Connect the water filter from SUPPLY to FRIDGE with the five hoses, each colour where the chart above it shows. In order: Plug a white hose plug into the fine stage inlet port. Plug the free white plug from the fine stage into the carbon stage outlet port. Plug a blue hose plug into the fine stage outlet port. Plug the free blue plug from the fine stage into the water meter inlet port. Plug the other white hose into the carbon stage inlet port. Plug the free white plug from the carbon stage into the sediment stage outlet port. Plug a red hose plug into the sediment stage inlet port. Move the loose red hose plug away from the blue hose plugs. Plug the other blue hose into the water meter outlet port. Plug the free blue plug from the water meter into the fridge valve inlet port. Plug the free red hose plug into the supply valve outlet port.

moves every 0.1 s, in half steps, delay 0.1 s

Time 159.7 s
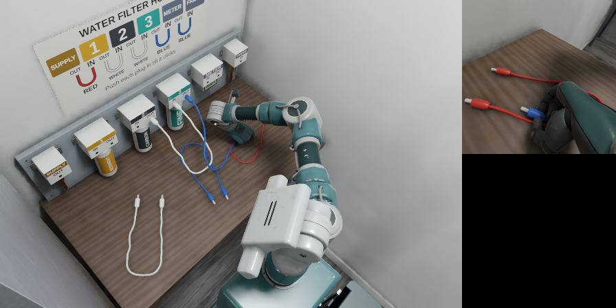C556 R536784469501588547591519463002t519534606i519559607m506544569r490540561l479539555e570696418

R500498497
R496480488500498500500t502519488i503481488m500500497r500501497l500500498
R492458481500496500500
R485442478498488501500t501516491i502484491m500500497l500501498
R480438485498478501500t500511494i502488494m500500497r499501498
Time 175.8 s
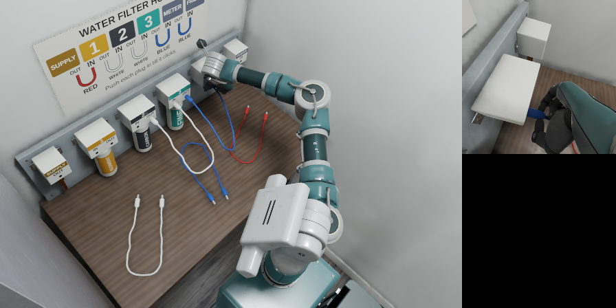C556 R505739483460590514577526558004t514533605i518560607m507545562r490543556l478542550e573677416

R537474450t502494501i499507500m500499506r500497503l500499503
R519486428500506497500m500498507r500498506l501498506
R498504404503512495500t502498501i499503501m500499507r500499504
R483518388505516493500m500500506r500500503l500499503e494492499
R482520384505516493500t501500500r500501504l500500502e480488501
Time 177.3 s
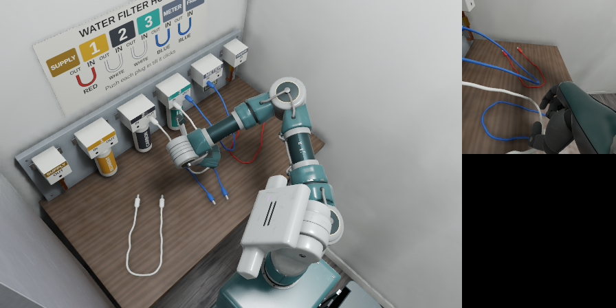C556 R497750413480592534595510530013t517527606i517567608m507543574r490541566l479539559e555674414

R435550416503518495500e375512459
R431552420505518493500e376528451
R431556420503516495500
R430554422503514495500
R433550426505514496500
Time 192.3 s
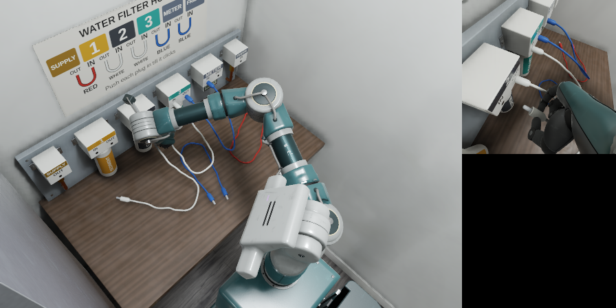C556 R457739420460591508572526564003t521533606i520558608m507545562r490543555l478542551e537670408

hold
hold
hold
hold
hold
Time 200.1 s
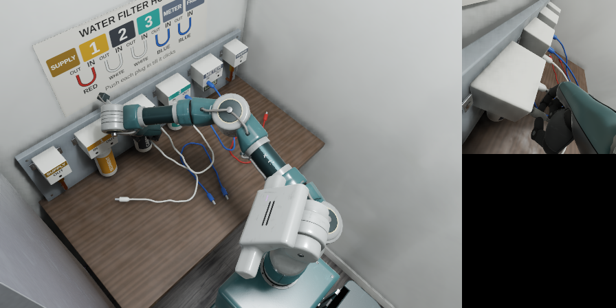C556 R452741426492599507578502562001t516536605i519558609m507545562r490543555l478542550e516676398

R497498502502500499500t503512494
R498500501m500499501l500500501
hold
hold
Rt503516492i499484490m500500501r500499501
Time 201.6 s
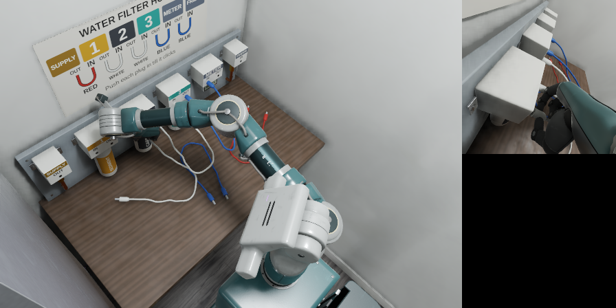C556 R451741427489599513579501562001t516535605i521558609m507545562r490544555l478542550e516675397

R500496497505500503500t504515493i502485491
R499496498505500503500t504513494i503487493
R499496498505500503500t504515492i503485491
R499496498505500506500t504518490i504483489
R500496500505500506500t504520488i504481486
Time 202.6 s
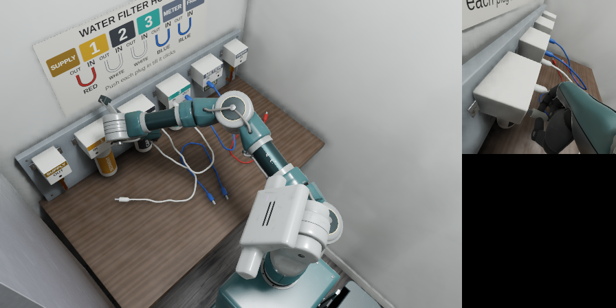C556 R450740427481596521578502562001t516535606i518558609m507545563r490543556l478542551e519673399

hold
Rt506524484i506477482
R499492498t506520488i505480486
R497492500t505517490i504483488
R497490500t505515492i504484490
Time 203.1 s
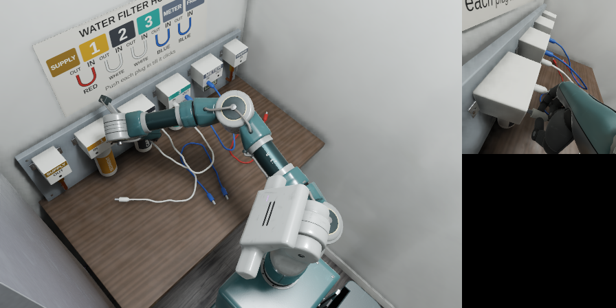C556 R450740427480596521578503562001t515535606i518558609m507545563r490543556l478542551e519673399

Rt504514492i503486491
Rt504513493i503487492
Rt504512494
Ri503488493
Rt504511494
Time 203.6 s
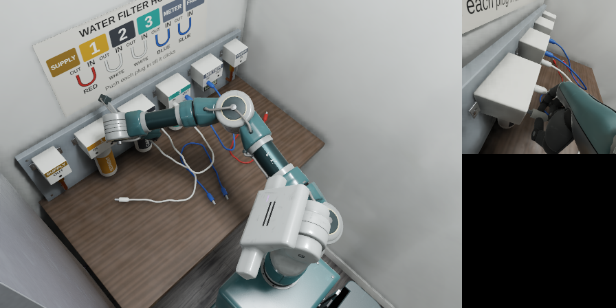C556 R450739428480596521578503562002t516535606i518558609m507545563r490543556l478542551e519673399

hold
R497496500t503511495
hold
hold
hold
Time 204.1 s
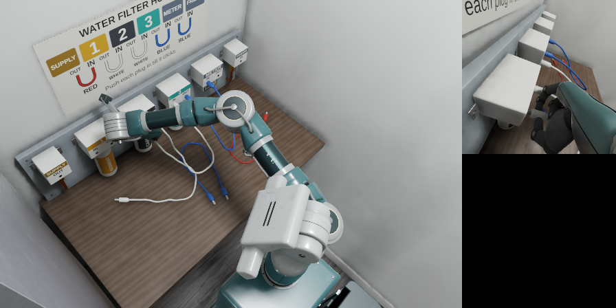C556 R450739428480596521578503562002t516535606i523558609m507545563r490543556l478542551e519673399

R493496501500502500500t504513493i498486492m500500501l500500501
R490496503500506500500t505521487i499480486r500500501
R487496506500510500500t506526482i502475481
R487496510502514499500i506476481
R489498509500514500500t507526482r500500499
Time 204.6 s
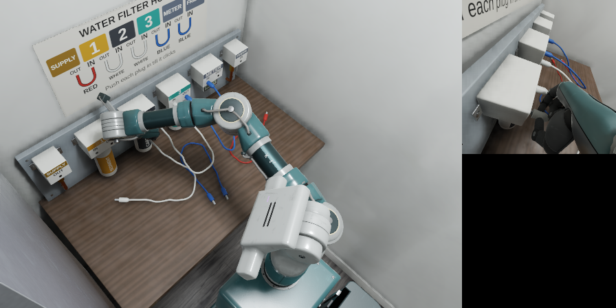C556 R449739428481596522581503559001t515535606i518558609m507545563r490543557l478542551e517674398

R487496510501514502500i506476482m500500499
R486498511501514502500l501500499
R484498512500514500500
R486498511t508525483i506475481
R486498511500504500500
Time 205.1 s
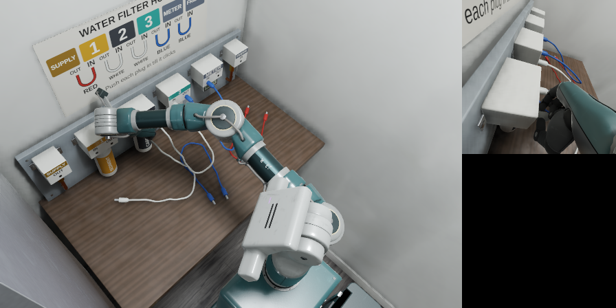C556 R447739430484596524587503549000t512536606i518558608m507545563r490543556l478542551e512677394

hold
hold
hold
hold
R497500502
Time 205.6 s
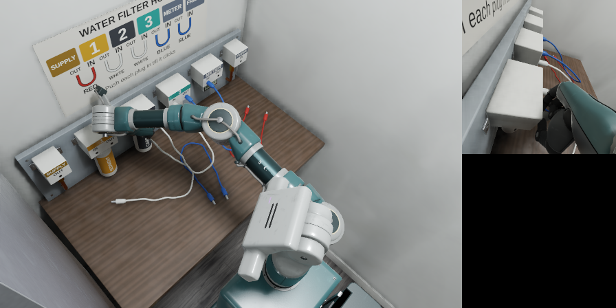C556 R447739431484596524588503547000t510537605i518558608m507545563r490543556l478542551e511678393

R502500499
R503500495
R507500492
hold
R504500492
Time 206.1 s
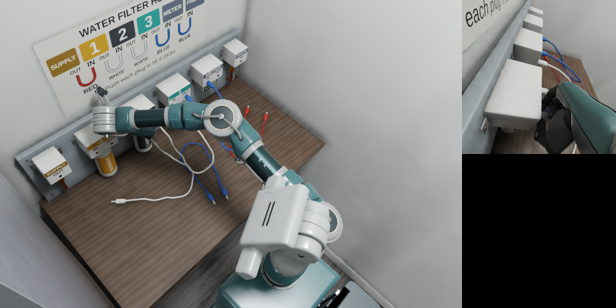C556 R447739430484596524588503548000t512536605i519558608m507545563r490543556l478542551e512677394

Rt508522485i505477483
Rt509524483i506476481
hold
R503498495
hold
Rt504514493i503486492
R502498496t500501500i500499500
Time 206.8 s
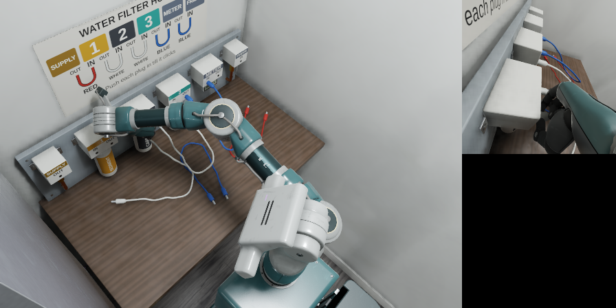C556 R447739430484596524588503548001t512536606i519557608m507545563r490543556l478542551e513676395

Rt500499500i500501500
Rt500498500i500501500
R508500488i500501499
R519496479t500497500i500502499
R526486469t502492500i499509499m500499504r500499504l500498503
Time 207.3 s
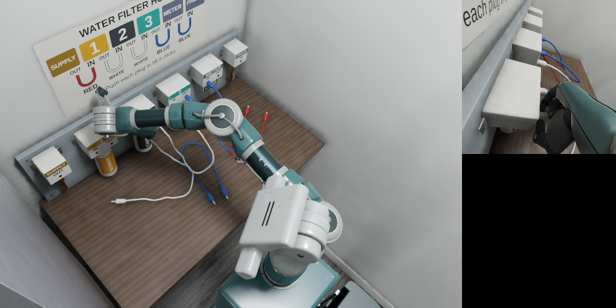C556 R448739430484596524588503548004t512533606i518560609m507545563r490543556l478542551e513676395

R530474461500496500500t504491500i499510499m500498507
R520482451501486502500t504495500i499506499m500499508r500498507l501498506
R501506440502470503500t503500500i500501500m500499507l500500504
R483534434504454505500i500498500m499500505r500500504l500500503
R475546433504446505500r500500502l500500502e504498502
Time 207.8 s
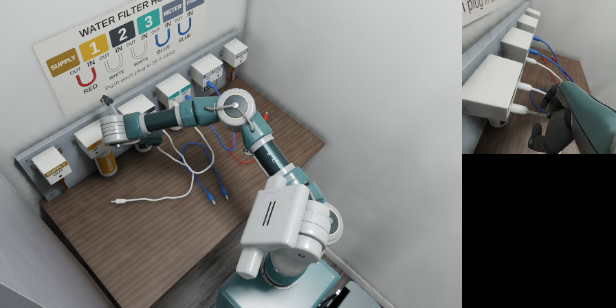C556 R453736420480595523583503556016t516525606i517568608m507543571r490541562l479540556e520671399

R474552436504444505500t501501500r500500502
R473554437505444506500l500500502
R477560442503444507500m500500501r500500502
R478564446503444507500l500500501
R480570449505442506500
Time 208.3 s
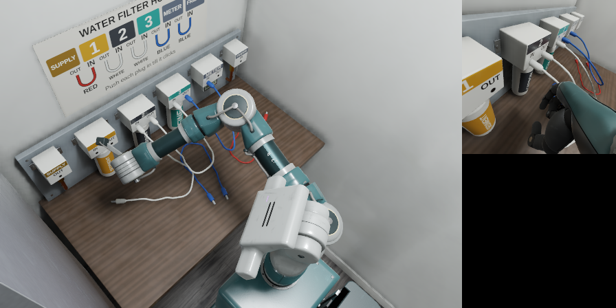C556 R445749404466593514547504588013t517527606i517567608m506543574r490541565l478540559e520672399

R478572451505442506500r500499500l501499501
R481570451502444506500
R482564455502448506500
R486556463502456506500
R486546470504464505500
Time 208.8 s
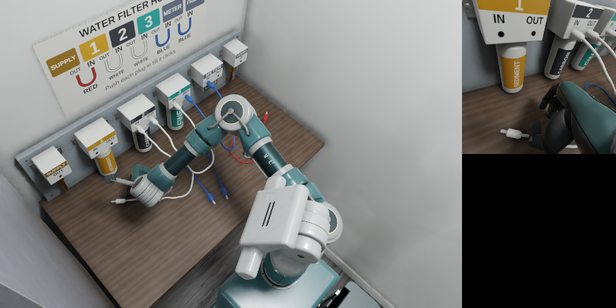C556 R440767392459591499501502600013t517527606i517567608m506543574r490540566l479539560e520680401

R491532479502476503500
R496514488501488502500
hold
hold
hold
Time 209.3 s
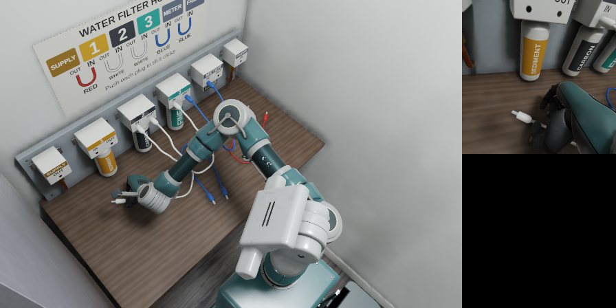C556 R438774387458590492482500598013t517527606i517567608m506543574r490540566l479539560e520684402

hold
hold
R500498500
R498498501
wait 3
R488514494501504502500e488522494
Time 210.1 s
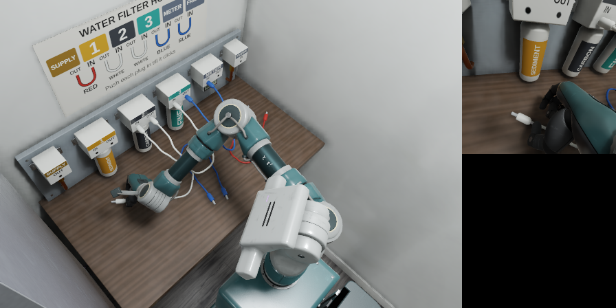C556 R438773388457590492483500598013t517527606i517567608m506543574r490540566l479539560e520684402

R475528492501506502500e485550494
R471536492500506500500e485566494
R478532495500506500500
R485526497e492546493
R491524495501502502500
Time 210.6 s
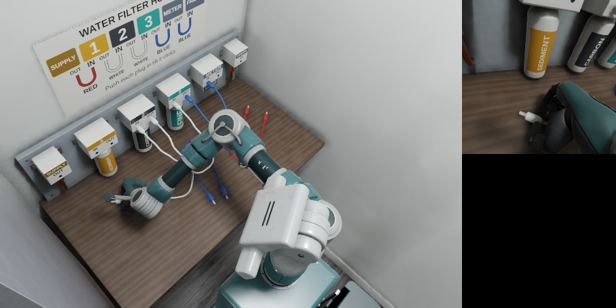C556 R432780387457590494487500599013t517527606i517567608m506543574r490540566l479539560e517693401

R495524497500502500500
R495522497
R498514497
hold
hold
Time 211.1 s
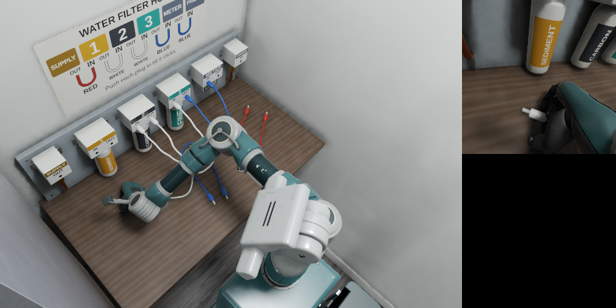C556 R431784387457590495488500599013t518527606i517567607m506543574r490540566l479539560e516699399

Rt500504501i501495501
hold
hold
Rt499503500i500495500
Ri500495500
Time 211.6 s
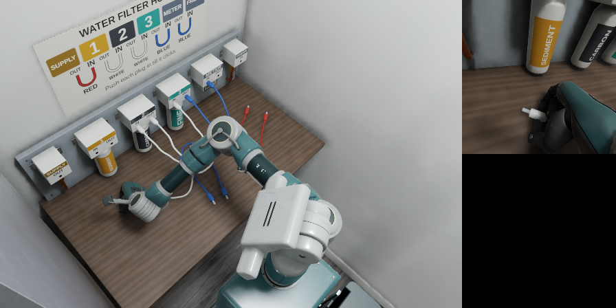C556 R431784387457590495488500599008t518530606i518563608m506543574r490540566l479539560e516699399

Rt499502500i500495500
Ri500495500
Rt500504498i501495497l500500499
Rt501514493i503487492m500500497r500501498l500500498
Rt503523487i505480486r500500497l501500497
R507492499t503525485i504478484m500500497
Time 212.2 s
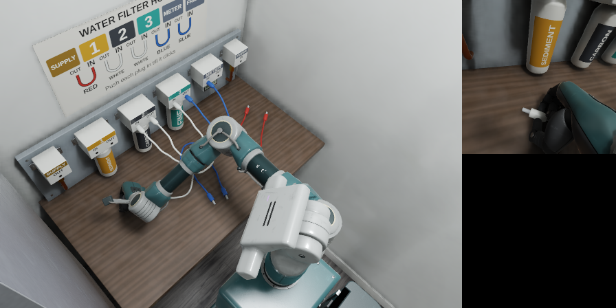C556 R431784387457590495488500599003t518533606i520558607m506543574r490540566l479539559e516699399

R517470502500502500500m500500497r500500497l501501497
R522450505498506501500t503522487i504479486m500500497r500500497
R522442505494512502500t502518490i504482489m500500497l500500498
R519440511487522503500t501513493i503486492m500500497r500500497l500500498
R512436516480534503500t500510495i502489494m500500497l500500498
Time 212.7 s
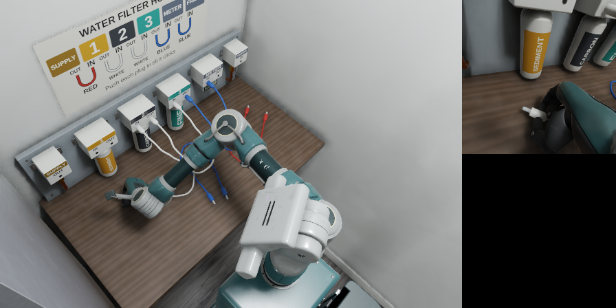C556 R435777388456590495492502600001t518535606i518558607m506543569r491540561l479540555e520694402

R509432521475542504500t501512494i503487493m500500497r500500497l500501498
R505430522473546504500m500500497r499501497l500501498
R505430522471548505500t502515492i503485491
R505430522471548505500t502517490i504483489m500501498l500501498
R506432523473548504500t502515492i503485491r500501499
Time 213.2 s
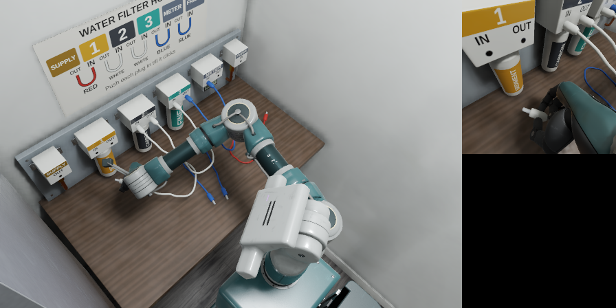C556 R437760393450586493526523594001t518534606i518558608m506543564r490541557l479541552e525688406

R504430525473548504500t501511495i502488494l500501499
R505436522473544504500m500501499r500502499
R504442517475540504500i502488493
R503452513481532502500t502511494
R502464509487524503500
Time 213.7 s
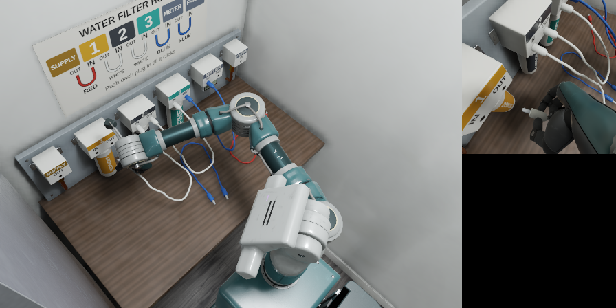C556 R438744399444582493557545569002t517534606i518558608m506545562r490542556l478542551e528684407

R501478504491516502500
R501490502
hold
hold
hold
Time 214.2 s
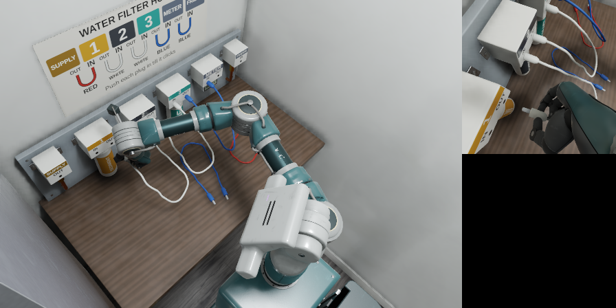C556 R438739401442581495565550558002t518534606i518558608m506545562r490543556l478542551e528682407

hold
hold
R501500494
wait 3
R489498512502500503500
R477498526505500506500
R472500530
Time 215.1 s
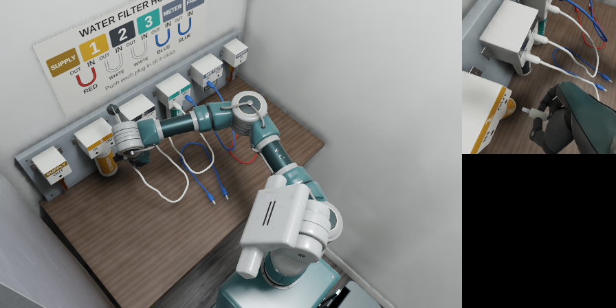C556 R437739403441580496564550558002t518534606i518558608m506545562r490543556l478542551e528682407

R477500523505500503500
R481500518
R486498514
R491498507
hold
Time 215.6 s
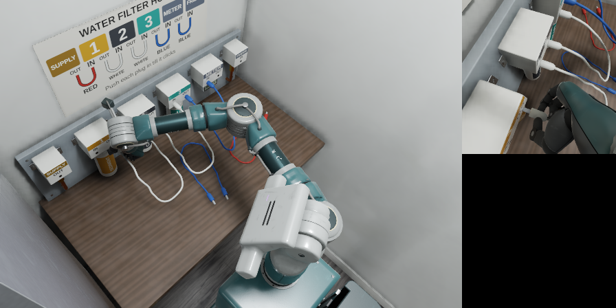C556 R432739409439579498563550559002t518534606i518558608m506545562r490543556l478542551e525683405

hold
Rt501511495
hold
Rt502511495
R497500500
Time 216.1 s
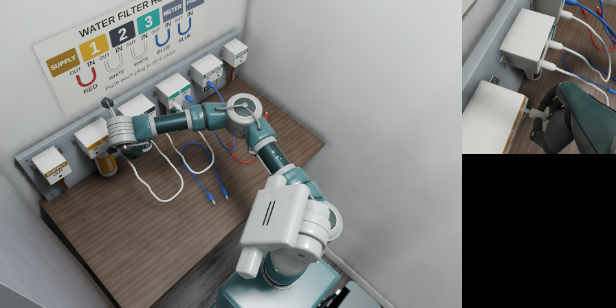C556 R431739409439579498563550560003t517534606i518558608m506545562r490543556l478542551e525683405

R493498503499504498500
R489498506498508497500i503487492
R489498509495512497500t502514492i503485490
R489498512493512495500t503517491i504483488
R490498510495514494500t504519489i505481487
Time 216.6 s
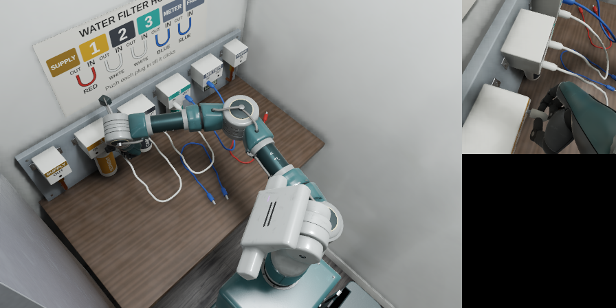C556 R430739410441580499567550555002t517534606i518558608m506545562r490543556l478542551e523684404

R489496512496514495500t505521487i505479485
R486498511496512495500t506524485i505477483
R486498514496508498500
R487498516499504498500t506523485i505477484
R490498510
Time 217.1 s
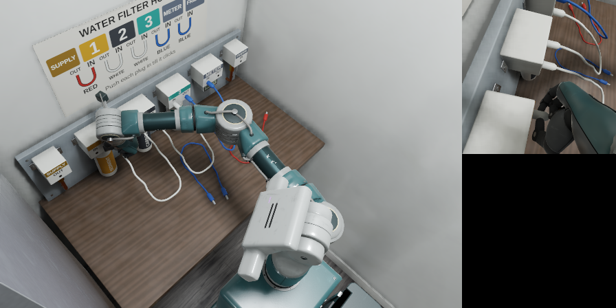C556 R428739411444583501573549547001t514535605i519557607m506545562r490543556l478542551e518684400

hold
hold
R497498505
R500498500
R503500498
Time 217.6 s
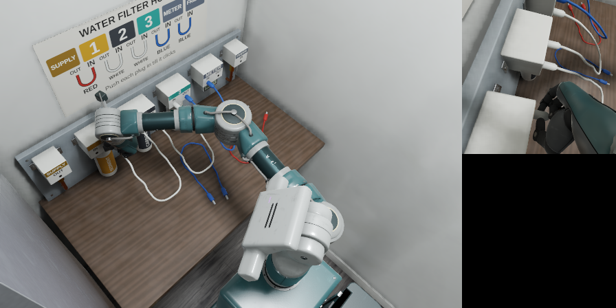C556 R428739411444583501574549547001t513536605i519558607m506545562r490543556l478542551e517684400

R505500496
R503500495
hold
hold
R503498495
R505498493
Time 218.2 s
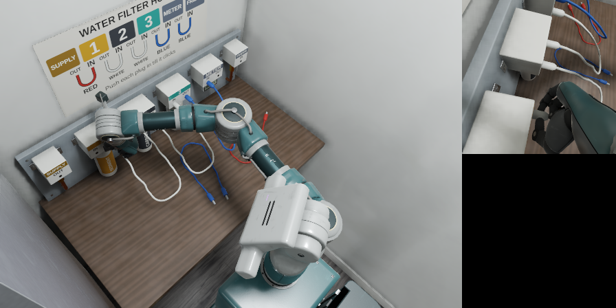C556 R429739411444583501574549547001t515535605i519557607m506545562r490543556l478542551e518684401

hold
R505500493
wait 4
R503498495t502513493i502487493
R502498496t499500500i500499500
R503500495t500499500i500501500
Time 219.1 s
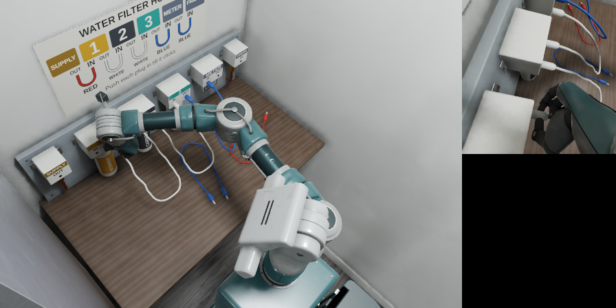C556 R429739411444583501574549547001t515535606i519557607m506545562r490543556l478542551e519684401

R507500492t501498499
R518498483t501498500i500501499
R528490475t500497499i500502499
R547480473500502500500t500493499i499508499m500499504r500500503l500499503e533482519
R561474480503504500500t501494500m500498507r500499503e544476523
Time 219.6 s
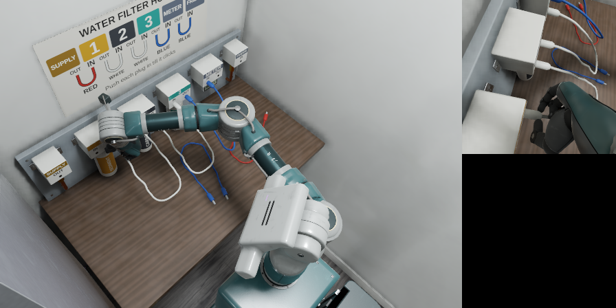C556 R432738409444583501574549547006t516532606i519560608m506545562r490543556l478542551e521683403

R579480503506510498500t501497500m500498508r500498507l501498506
R592492529510514497500t501500501i499502501m500499507r500499504l500499504
R601502547513518497500m500500505l500500503
R602504551515520496500r500500502l500500502
R604504550515522496500m500501502
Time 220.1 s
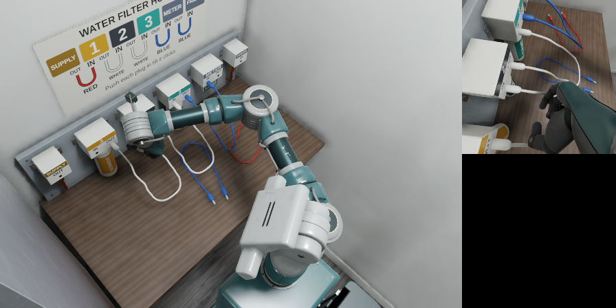C556 R452735412445583512578545543014t517527606i518568608m506543572r490541562l478540557e537679410

R601502550515520496500r500500502
R603504549515520496500r500500502l501500501
R602504551515520496500
R602504551515520496500l500500501
R602504551515520496500r500499501l500499501e579502506
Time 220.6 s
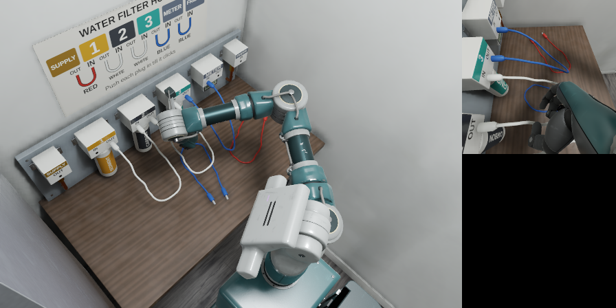C556 R478736426451581531586538534014t517527607i517568608m506544574r490541565l479540559e558679416

R601504550515522496500e579504503
R601504550516522495500e577508500
R601504550516520495500e579510496
R601504550516520498500
R602504551516520498500
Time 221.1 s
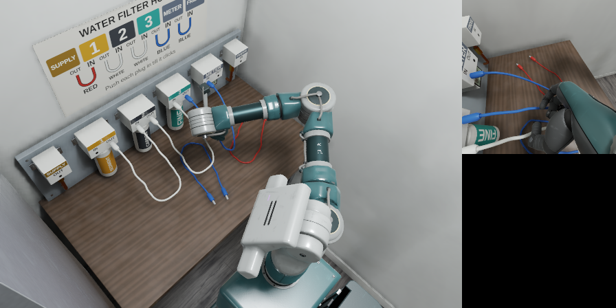C556 R504737440461578550592532523014t517527607i517568608m506544574r490540566l478539560e578680416

R602506551515522496500
R597512551511520494500
R590520551508520494500
R584534553503520490500
R576546554498520488500e521514494
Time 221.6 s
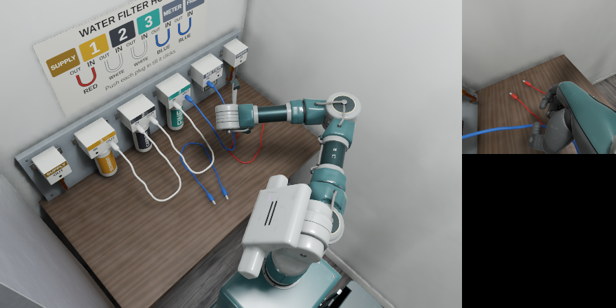C556 R530740454473573563596527510014t517527607i517568608m506544574r490540566l479539560e596685413

R569560555492520486500e504510499
R562568555486520486500
R559574555482522484500
R556578555479520483500
R555576553480520485500
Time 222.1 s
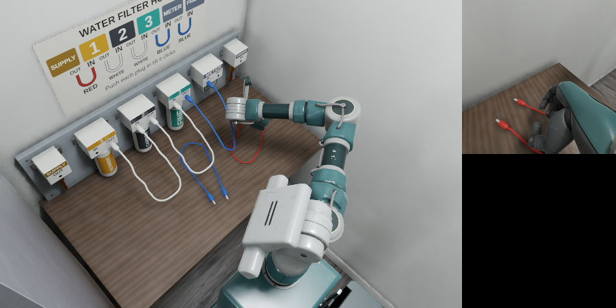C556 R548755469493580559598515491014t517527607i517568608m506544574r490540566l479539560e596689413

R550570550482518487500
R542558540486514488500
R532544531490510490500
R520524515495506494500
hold
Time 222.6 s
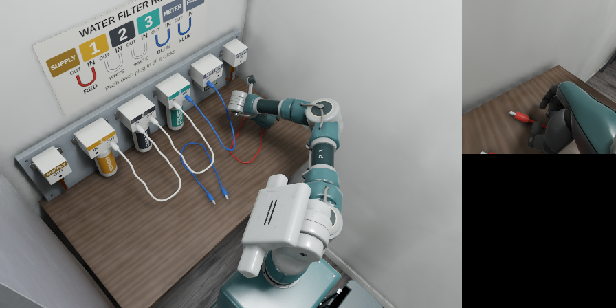C556 R560772480510588546597502476014t517527607i517568608m506544574r490540566l479539560e586695416

R500498497
hold
hold
hold
R503512510
R506524523
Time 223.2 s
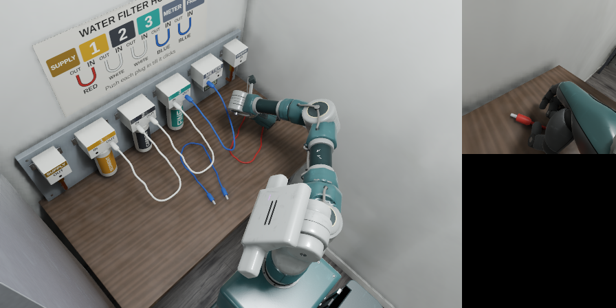C556 R561774481512588546597500474014t517527607i517568608m506544574r490540566l479539560e584696416

R506532526500502500500
R505528519
R504526512
R502522506
R500520503
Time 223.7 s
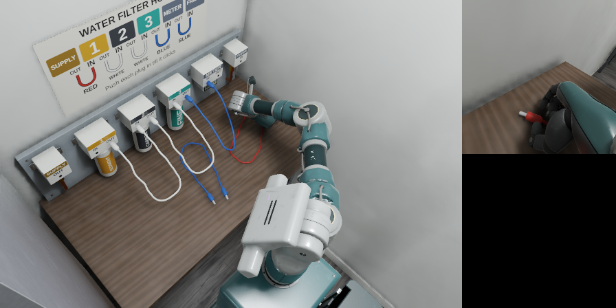C556 R562781487512588545596500473014t517527607i517568608m506544574r490540566l479539560e579700417

R501518502
R500512500
hold
hold
Rt500502500i500497500
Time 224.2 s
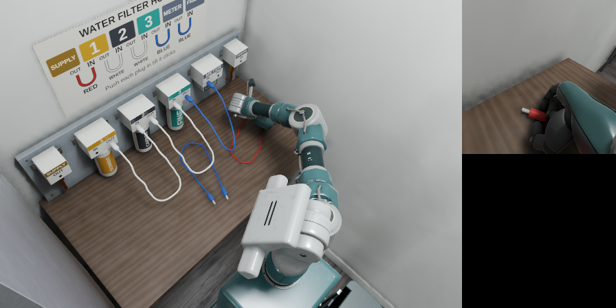C556 R563784488512588546596500473014t517527606i517567608m506544574r490540566l479539560e577702417

Rt500505500i500495500
hold
Ri500495500
Ri501495500
hold
Rt500502500i501495500
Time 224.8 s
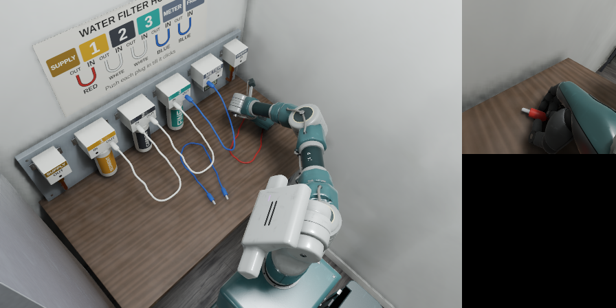C556 R562784488512588546596500474006t518531606i518562608m506544574r490540566l479539560e576702417

R502502496t500503500i499500500
Rt500503499i500496498
Rt501514493i502486492m500500497r500501498l501501498
Rt503522487i505479486r500500497
Rt503524485i504477484m500500497l501500497
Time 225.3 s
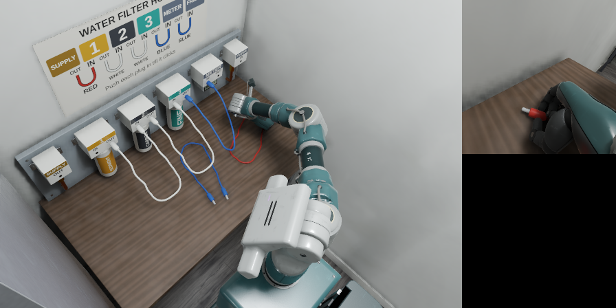C556 R562785488512588546596500474003t518533605i520558607m506544574r490540565l479539559e576702417

R502496496t503525485i499478484m500500497r500500497l501500497
R499474493500498500500t503524485i504477484m500500497r500500497
R496450488m500500497r500500497l500500498
R482430474502492503500t502520488i504480487m500500497r500500497l500500498
R468428457503484507500t502516491i504484490m500500497l500500498
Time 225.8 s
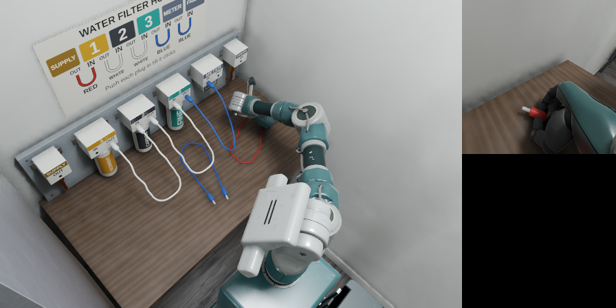C556 R562780487512588546597500475001t518535606i519558607m506544568r490540561l479539555e579700417

R455426441506478511500t501512494i502488493m500500497r500501497l500501498
R448428432506476511500t502513493i503486492m500500497l500501498e553462486
R443428428507474512500t502516490i504484490m500500497r500501498l500501498e546464487
R443428428507472512500t502519489i504482488m500501498
R443428428504472512500t503521487i505480486r499501499l500501499
